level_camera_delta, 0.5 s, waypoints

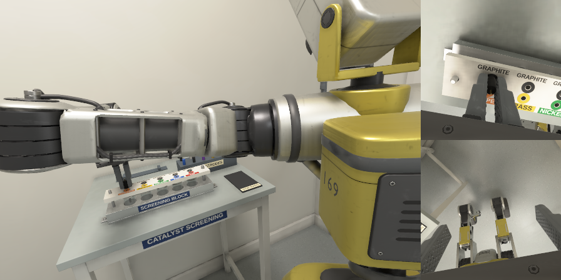R 434 67 637, 0 100 0, 99 0 -17, 110. L -286 251 510, 0 100 0, 92 0 39, 11. Base. Camera 346, -3 27 96, 99 11 0

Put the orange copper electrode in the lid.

R500500500 L500499500500500500513 B500500500
